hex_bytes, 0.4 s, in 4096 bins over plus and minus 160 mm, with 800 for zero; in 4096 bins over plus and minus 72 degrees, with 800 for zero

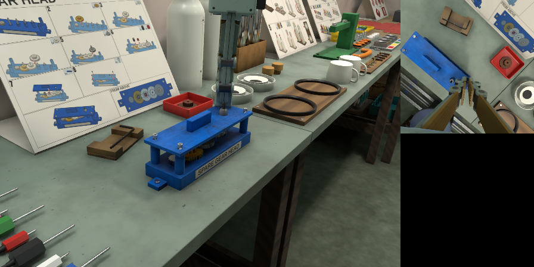R 57 240 701, -1 100 0, 4 0 100, 7. Base. Camera 331, 2 42 91, 100 -4 0

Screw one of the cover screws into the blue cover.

7FE7FC8027FA7FDBE1F91800800800
